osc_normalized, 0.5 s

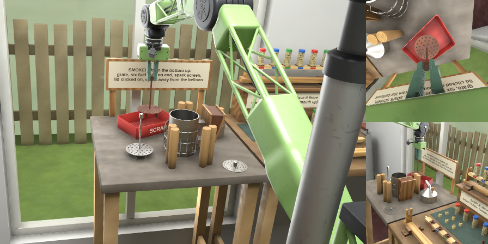R 1050 186 198, 0 1 -100, -1 100 1, 13. Base. Camera -446 497 681, 88 -27 -39, -25 -96 9

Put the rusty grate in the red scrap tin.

[-0.011, -0.004, -0.342, 0.000, 0.000, 0.000, 1.00, 0.000, 0.000, 0.000]
